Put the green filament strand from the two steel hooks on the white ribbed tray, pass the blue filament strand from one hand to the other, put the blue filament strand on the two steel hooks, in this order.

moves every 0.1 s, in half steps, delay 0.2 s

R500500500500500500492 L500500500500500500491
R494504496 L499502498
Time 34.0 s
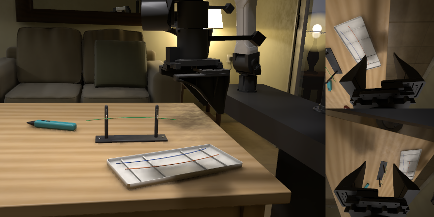C514 R528524510500600499523499403075 L526542420499600500524500403075

R484510491499502503488 L498508494500498500492
R466522479499502507500 L494516490501496502500
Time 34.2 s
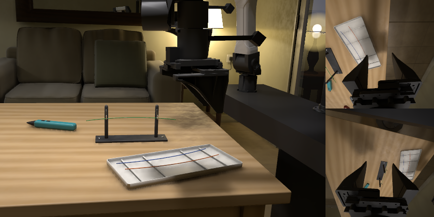C514 R528524510500600499523499403071 L526542420499600500524500403066

R445534466500504511492 L491524482501494502491
R428544455499504513500 L489532477501490502500
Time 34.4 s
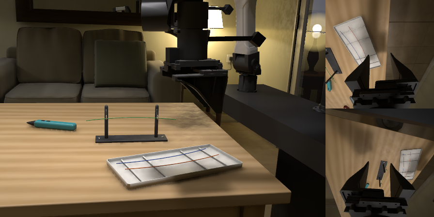C514 R526525509499600499524499403059 L525543419499600500524500403058

R419552448499506513493 L488536475503490501491
R416552445497506514500 L487538473503490501500
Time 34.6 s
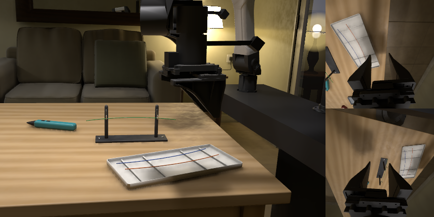C514 R520529506496600499522500403051 L525545418498600500526500404049

R413552444498506516492 L486538471503488501491
R413552444498506516500 L486538471501488502500
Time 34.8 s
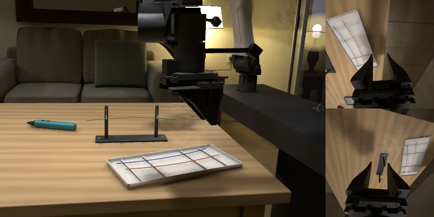C514 R513533501491600499521500402044 L523548415498600501530501405040

R413554444500506515494 L486538471501490504497
R416556445499506513500 L487536473503490503500
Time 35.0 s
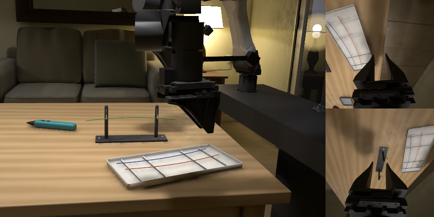C514 R507537497487599498520500402036 L522551413498600501532502405031

R417558449499506513500 L488536475503490501500
R428560455498504512500 L489530478503492501500
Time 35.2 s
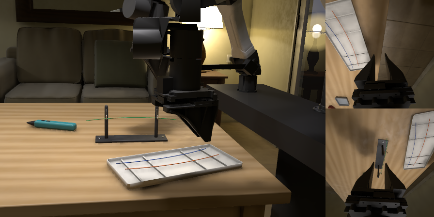C514 R497543490481598498517501402030 L521555410496600501536503407028

R444558467499504509500 L493522483501494502500
R461550479500502506500 L496512491
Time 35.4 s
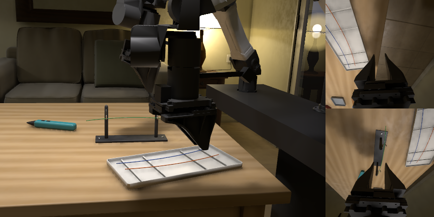C514 R489549485477597498516501401030 L520559407496600502539504408028

R476536488500502504497 L499506496500498500500
R488522496501502502497
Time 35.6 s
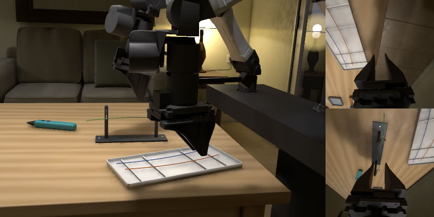C514 R484554482474597497515501401030 L519560406495600502540504409028

R493512499
R496506501500500500500
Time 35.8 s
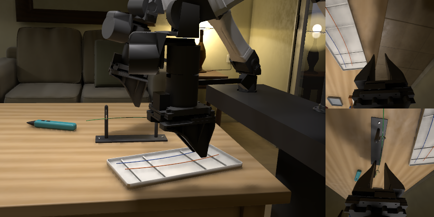C514 R483556482473596498515502401027 L519561406495600502541504409028

R498502501
hold
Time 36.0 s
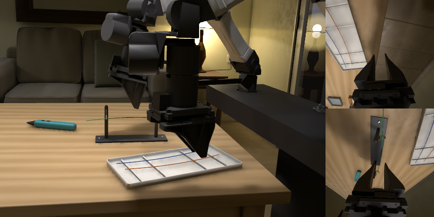C514 R482558481473596498514502401027 L519561406495600502541504409028

hold
R497506499500500500495
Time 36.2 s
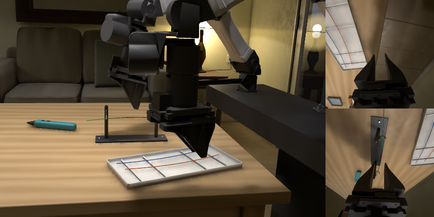C514 R482558482473596498514501401027 L519561406495600502541504409028

R497512497499500503500
R494522496499502503500
R492530497499502503500
